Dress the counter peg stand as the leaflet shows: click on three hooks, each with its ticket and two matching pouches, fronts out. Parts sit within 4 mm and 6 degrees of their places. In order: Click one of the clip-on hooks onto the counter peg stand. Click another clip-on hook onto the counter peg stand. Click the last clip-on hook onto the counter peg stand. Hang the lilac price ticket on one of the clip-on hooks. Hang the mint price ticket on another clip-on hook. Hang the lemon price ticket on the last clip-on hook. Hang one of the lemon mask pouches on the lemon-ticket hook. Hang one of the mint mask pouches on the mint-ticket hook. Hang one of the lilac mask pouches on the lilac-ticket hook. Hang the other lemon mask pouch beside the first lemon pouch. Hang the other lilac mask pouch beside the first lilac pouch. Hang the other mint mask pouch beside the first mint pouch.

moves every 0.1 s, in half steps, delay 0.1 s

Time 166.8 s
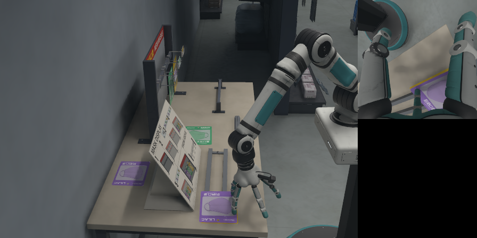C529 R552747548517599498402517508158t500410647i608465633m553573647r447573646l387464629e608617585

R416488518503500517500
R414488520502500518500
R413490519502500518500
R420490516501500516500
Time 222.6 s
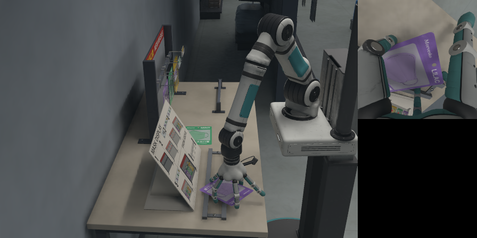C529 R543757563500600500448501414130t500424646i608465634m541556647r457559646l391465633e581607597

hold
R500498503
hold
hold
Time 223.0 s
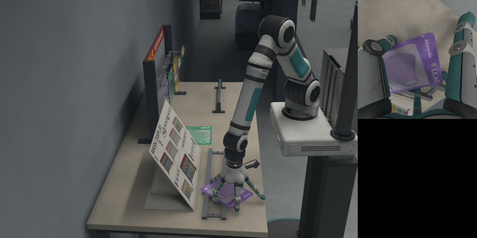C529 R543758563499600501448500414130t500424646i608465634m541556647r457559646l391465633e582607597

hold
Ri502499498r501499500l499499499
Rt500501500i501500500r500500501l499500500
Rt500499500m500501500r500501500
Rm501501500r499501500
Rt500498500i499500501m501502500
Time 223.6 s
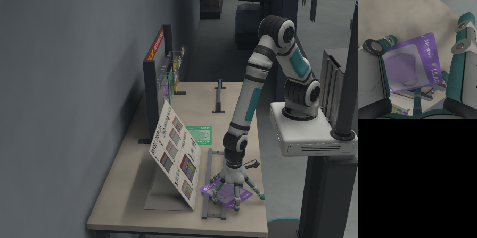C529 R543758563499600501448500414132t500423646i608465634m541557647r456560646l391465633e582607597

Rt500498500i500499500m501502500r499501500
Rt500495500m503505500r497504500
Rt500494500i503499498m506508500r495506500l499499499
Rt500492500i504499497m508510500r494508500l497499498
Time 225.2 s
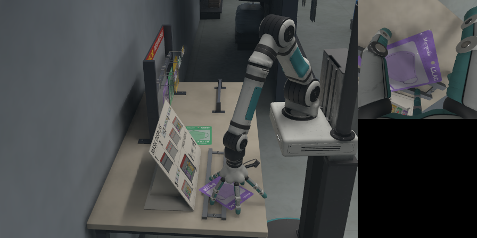C529 R543755563499600501448500414158t500410646i613463629m553573646r447573646l387463629e583605598

R471466526498524499500
R458468538498534499500
R452468542498536499500
R464476533498526499500
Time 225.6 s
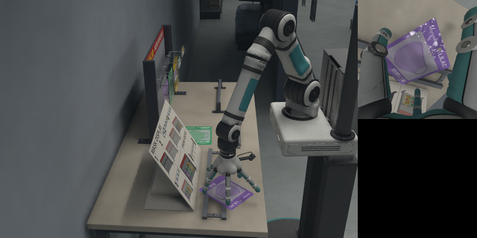C529 R535748569500600500431500427158t500410646i613463629m553573646r447573646l387463629e583603605

R484488516500512500500
hold
R502498501
R502498501500500500500
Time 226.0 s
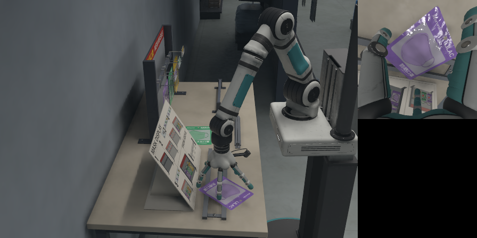C529 R532747571500600500427500431158t500410646i613463629m553573646r447573646l387463629e583602606

hold
hold
hold
R502514504500502500500
R503530507500504500500
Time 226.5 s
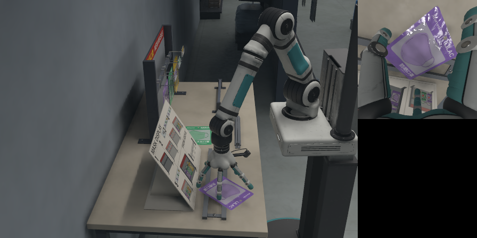C529 R532749571500600500427500432158t500410646i613463629m553573646r447573646l387463629e582603606

R503534507
R502530504
R503526502
R503520502
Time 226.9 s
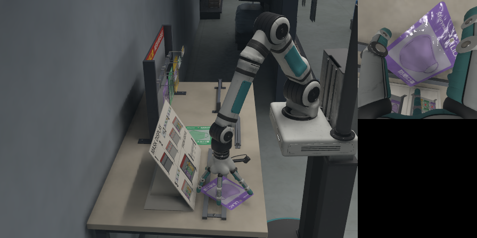C529 R533755572500600500426500433158t500410646i613463629m553573646r447573646l387463629e578606603

R502514501
R502508501
hold
R503500502
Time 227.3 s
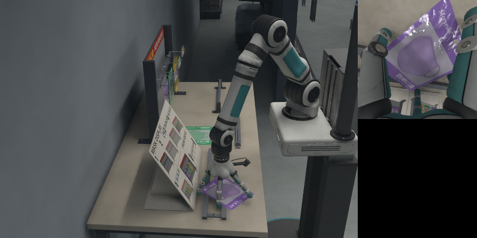C529 R533757572500600500426500433158t500410646i613463629m553573646r447573646l387463629e576607602

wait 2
Rt500505500m497496500r502497500
Rt500508500m495493500r504494500
Rt500510500m494492500r506492500
Rt500504500m497496500r503496500
Rt500498500m500499500r503496500
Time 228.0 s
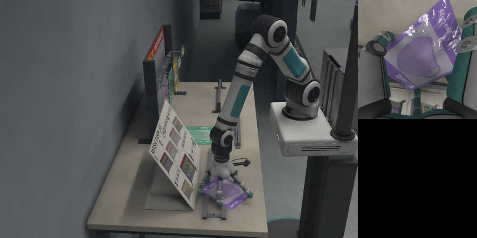C529 R533757572500600500426500433147t500418646i613463629m547566646r452566647l387463629e576608602

Rt500499501i498500502m499498501r500499500l501501501
Ri497501503l503501503
Rt500503501i496501504m498497501r501499501l504501503
Rl503501503
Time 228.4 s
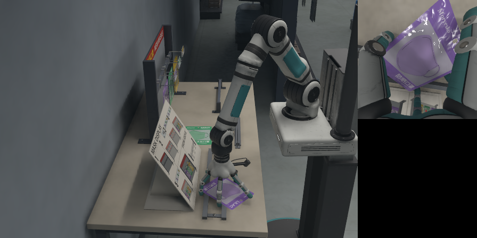C529 R533757572500600500426500433147t500416647i611464631m547565647r453565647l390464631e576607602

Rl502501502
Ri500500499
R502494501t500503500i500500499m498497500r500498500l502501502
R502486501i500501500
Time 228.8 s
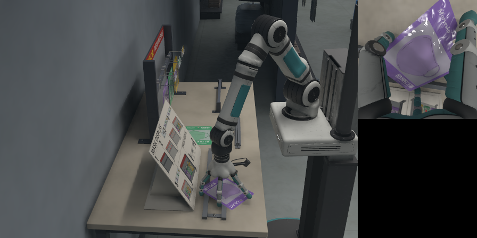C529 R533757572500600500426500433145t500417647i608465633m546564647r454565647l392465633e577607602

R502470501i501500499r501498500
R502450501t500503501l500500499
R500434503
R502426504l501500500
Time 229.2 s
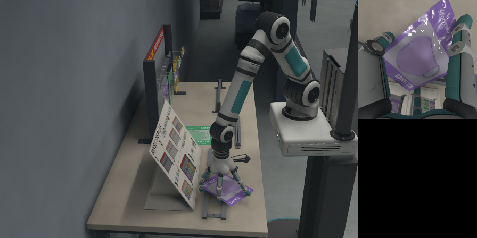C529 R532748572500600500426500433143t500418647i605466636m546563646r454563647l393465634e583603606

R503440502l502501502
R502470501
Rt500504501m498496501r501498500
hold
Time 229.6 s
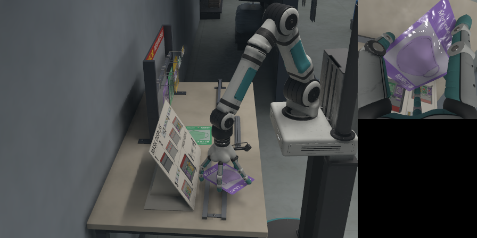C529 R533740572500600500426500433143t500418647i605466636m546563646r454563647l395466635e587600609

R502498501
hold
hold
hold
B499502500
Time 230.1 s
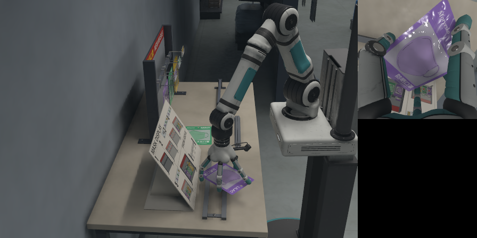C529 R533740572500600500426500433141t500419647i605466636m545562647r455562647l395466636e587600609

B496508500
B491517500
B486526500
B482534500
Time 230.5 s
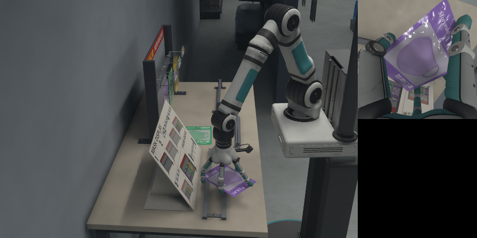C529 R536740566500600500426500433140t500419647i605466636m545562647r455562647l395466636e591600603

B480539500
B479542500
B478542499
B478541499
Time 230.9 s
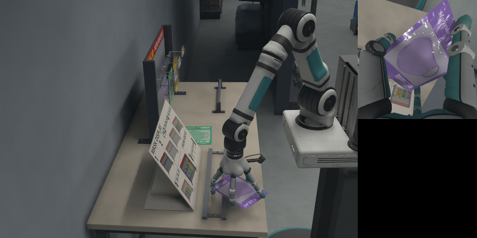C529 R545740545500600500426500433140t500420647i605466636m545562647r455562647l395466636e599600585

B480538500
B483533500
B486526500
B490518500
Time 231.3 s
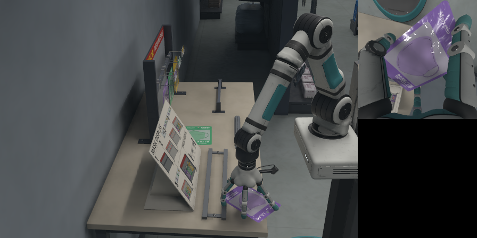C529 R552740531500600500426500433140t500420647i605466636m545562647r455562647l395466636e606600570

B496509500
hold
hold
hold
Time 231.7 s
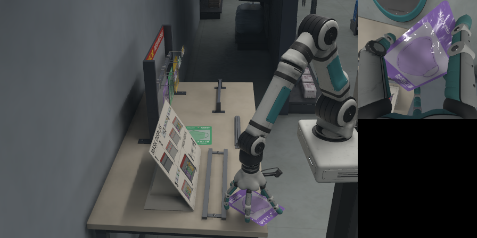C529 R552740531500600500426500433139t500420647i605466636m545562647r455562647l395466636e607599568

hold
hold
hold
hold
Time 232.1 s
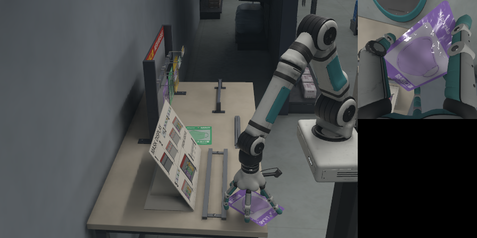C529 R552740530500600500426500433139t500420647i605466636m545562647r455562647l395466636e607600568

R502496521500508497500
R501494543496516495500
R500492559495522494500
R500492569494528491500
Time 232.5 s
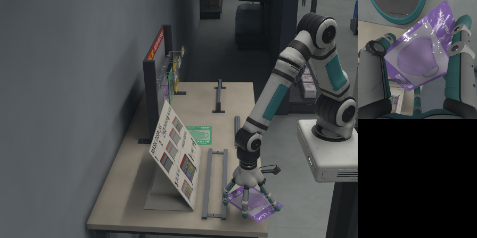C529 R552739538503600498420501441139t500420647i605466636m545562647r455562647l395466636e607598572

R499490573493532490500
R500490576491534489500
R499492573490534490500
R499492570491534491500
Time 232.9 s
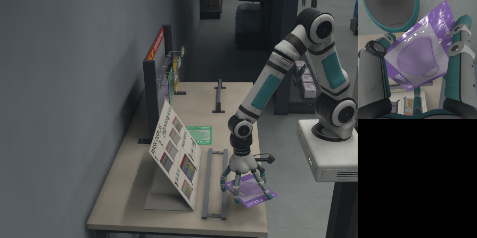C529 R552737553510599489408505462139t500420647i605466636m545562647r455562647l395466636e608597580

R497492566491534491500
R496492564489536492500
R499492563487536493500
R500492562486534495500
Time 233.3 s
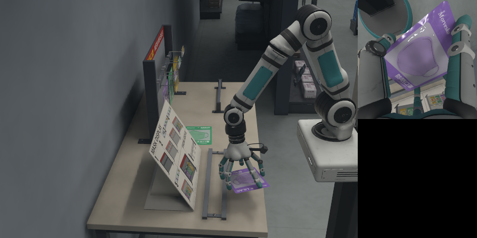C529 R551736567511597478401509488139t500420647i605466636m545562647r455562647l395466636e608596587

R498492560488532496500
R497494559488534496500
R498494558485534497500
R498494558485534497500
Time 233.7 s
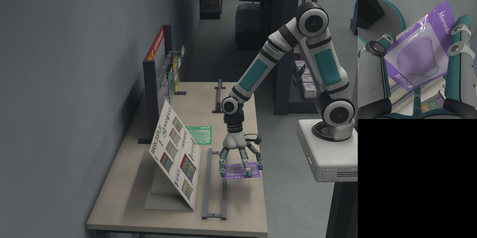C529 R550735579507593465401512512139t500420647i605466636m545562647r455562647l395466636e608596593

R498494558487534498500
R498494558486534500500
R499494556484534501500
R498494555486532502500
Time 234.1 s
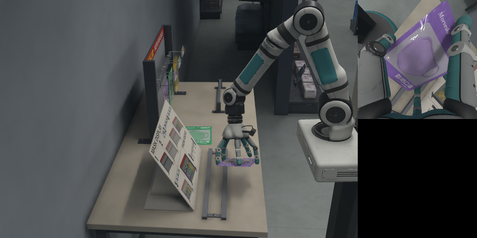C529 R548733591497589454408515535139t500420647i605466636m545562647r455562647l395466636e609597600

R498494555485532504500
R498494555485534504500
R499494556485534504500
R496494556484534506500
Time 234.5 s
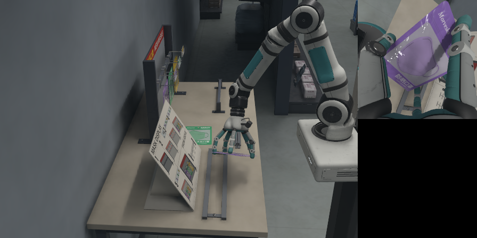C529 R547732602482583446419518555139t500420647i605466636m545562647r455562647l395466636e610597606

R496494556484532508500
R496494556486532509500
R495494558486534509500
R494494560486534509500
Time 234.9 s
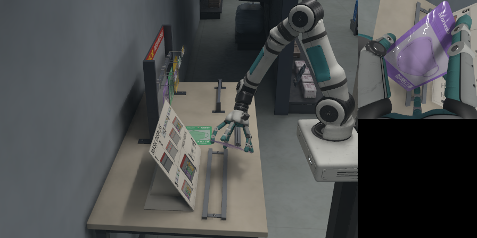C529 R545731615463574444434521572139t500420647i605466636m545562647r455562647l395466636e611599614

R494494560486532512500
R493494561488532513500
R492492563488532513500
R491494565488532516500
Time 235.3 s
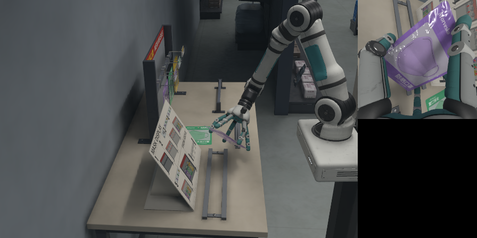C529 R543729628444564448450524583139t500420647i605466636m545562647r455562647l395466636e612601621

R489494566490532517500
R487492569492532519500
R485492573493532520500
R484492574495532521500
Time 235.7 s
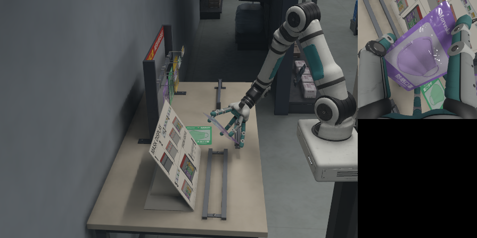C529 R538727646423550462470525592139t500420647i605466636m545562647r455562647l395466636e613605630

R480492576496530522500
R476492581499530522500
R471492585503530524500
R466490589505530523500
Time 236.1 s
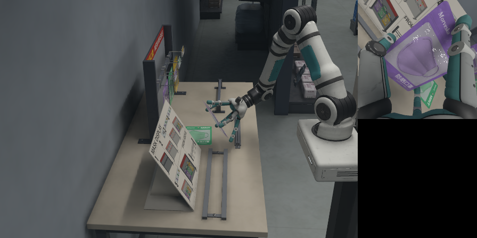C529 R532725665409536480487521597139t500420647i605466636m545562647r455562647l395466636e611610638

R462490591507528525500
R456490592510526524500
R449492589513524524500
R439492584514522525500
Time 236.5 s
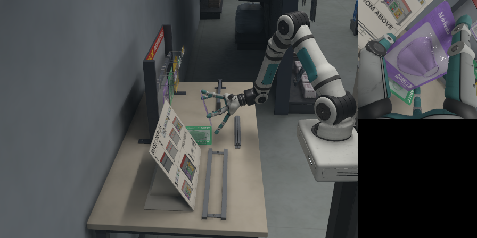C529 R521723686402520500502513599139t500420647i605466636m545562647r455562647l395466636e607618645

R431492576515518523500
R426494565516514522500
R426494548515510520500
R431496531513506517500
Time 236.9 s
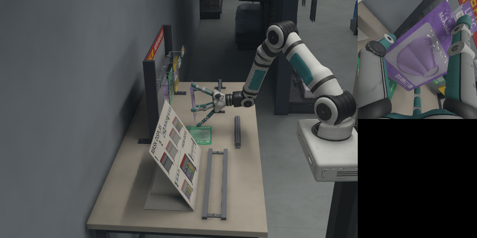C529 R508722699401505509509504599139t500420647i605466636m545562647r455562647l395466636e598630651

R441496517511504513500
R455496507506502509500
R476496500
R494496498502500501500
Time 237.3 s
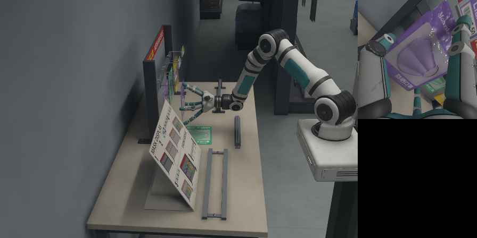C529 R498722702401498511511500599139t500420647i605466636m545562647r455562647l395466636e593636652

hold
hold
R501498496
hold
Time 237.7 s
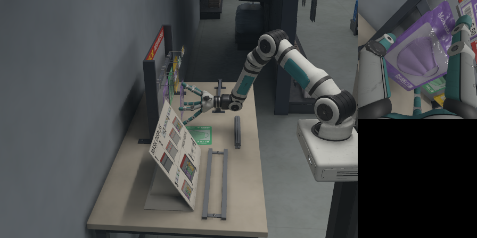C529 R498722701401498511511500599139t500420647i605466636m545562647r455562647l395466636e593636651

hold
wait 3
R501498496
hold
hold
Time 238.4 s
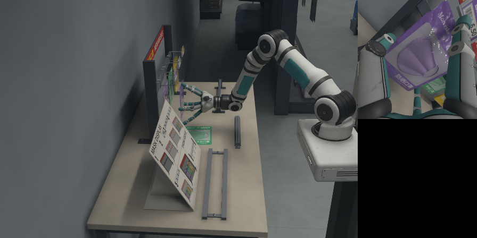C529 R497722701401498511511500599139t500420647i605466636m545562647r455562647l395466636e592636651

R502496497
hold
R500496497
R488494499500502500500
R478492499
R471494499
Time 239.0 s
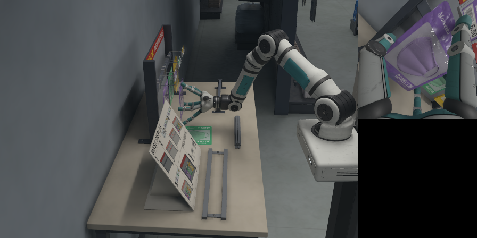C529 R495721701401498511511500599139t500420647i605466636m545562647r455562647l395466636e591636650

R472496502
R474498501502500501500
R479500502
R482502502
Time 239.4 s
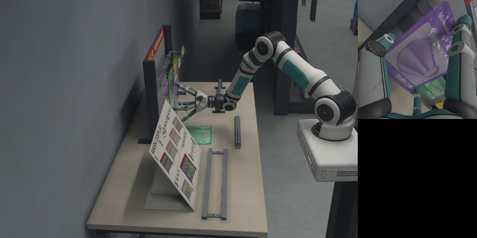C529 R489721701401498511511499599139t500420647i605466636m545562647r455562647l395466636e588639650

R482500502
R477500501
R474498501
R477498501
